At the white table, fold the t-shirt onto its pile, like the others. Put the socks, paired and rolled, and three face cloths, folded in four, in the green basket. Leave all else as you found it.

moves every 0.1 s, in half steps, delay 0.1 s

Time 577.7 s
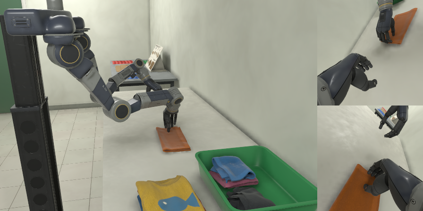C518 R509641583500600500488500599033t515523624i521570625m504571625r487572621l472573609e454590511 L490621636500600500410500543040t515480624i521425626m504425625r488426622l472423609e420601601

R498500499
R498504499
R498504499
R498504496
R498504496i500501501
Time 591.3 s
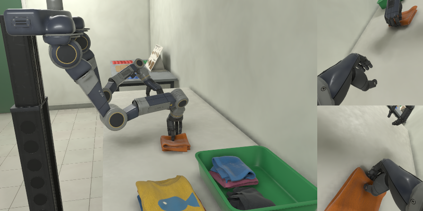C518 R513642554502599486487514598016t515523624i521554626m504554626r487553622l472554609e452595500 L490621636500600500410500543040t515480624i521425626m504425625r488426622l472423609e420601601

Rt500505500i500496499m500498499r500495500l500496500
Rt501513498i499494498m500497498
Rt501520496i499491496m500495497
Rt502524494i499488495m500493497
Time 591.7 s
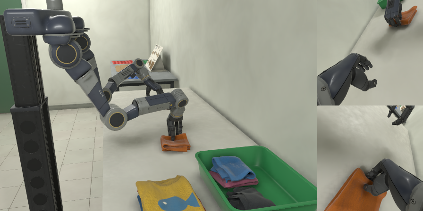C518 R513642555502599486487514598014t515522625i521550626m504551626r487548622l472549609e452595500 L490621636500600500410500543040t515480624i521425626m504425625r488426622l472423609e420601601

hold
R497504498i498490496
Rt501521495m501494498
R496502495t501522494i497489495m501493497
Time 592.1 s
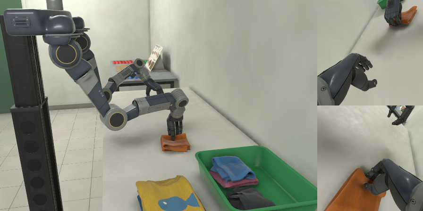C518 R513642554502599486487514598007t515526624i523548625m503549625r487547622l472549609e452595500 L490621636500600500410500543040t515480624i521425626m504425625r488426622l472423609e420601601

hold
R498504496t502522494
Rt502522494
R498504496m502493497
hold
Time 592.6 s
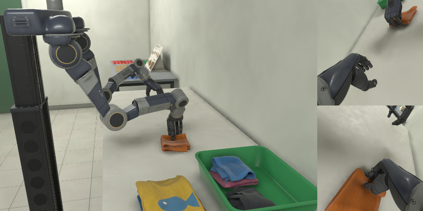C518 R513641554502599486487514598006t515527625i523549625m503549626r487547622l472549609e452595500 L490621636500600500410500543040t515480624i521425626m504425625r488426622l472423609e420601601

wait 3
R495502497
hold
R497504498
hold
hold
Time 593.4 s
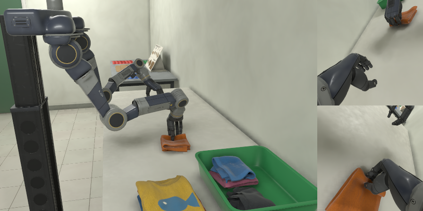C518 R513641554502599486487514598006t515528625i523549625m505549626r487547622l472549609e452595500 L490621636500600500410500543040t515480624i521425626m504425625r488426622l472423609e420601601

R498484496500506500500
R499468494500512500500
R500458493500516500500
R500452493500518500500
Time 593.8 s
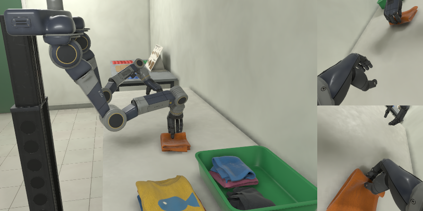C518 R513637553501599486493514599006t515528625i523549625m505549626r487547622l472549609e452595499 L491621636500600500410500543040t515480624i521425626m504425625r488426622l472423609e420601601

R502446489499518502500
R506442487499520502500
R509438482500522500500
R511438476500522500500
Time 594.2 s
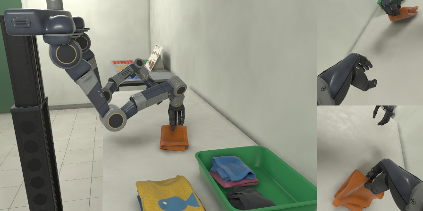C518 R514625551498599486508514599006t514528625i523549625m505549626r487547622l472549609e452595499 L490621636500600500410500543040t515480624i521425626m504425625r488426622l472423609e420601601

R513438468500524500500
R515438465499526502500
R517440459499526502500
R521442452500526500500
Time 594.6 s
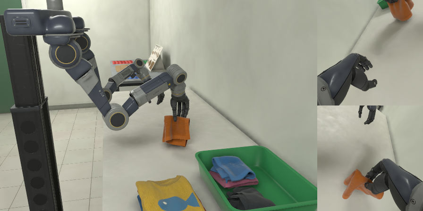C518 R517611544495599486526514595005t514528625i523548625m505550626r487547622l472549609e454594499 L490621636500600500410500543040t515480624i521425626m504425625r488426622l472423609e420601601

R524446447500526500500
R528450442497528501500
R531454437497528501500
R530458434499528502500
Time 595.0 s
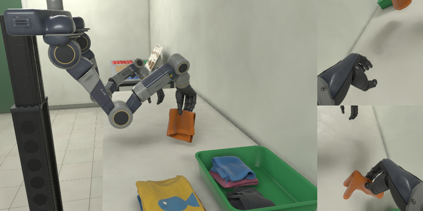C518 R523600532492599487546515588005t513528625i523548625m505550627r487547622l472549609e459591498 L490621636500600500410500543040t515480624i521425626m504425625r488426622l472423609e420601601

R532464431499528502500
R533468429500530500500
R535474427498530499500
R533478426498528499500
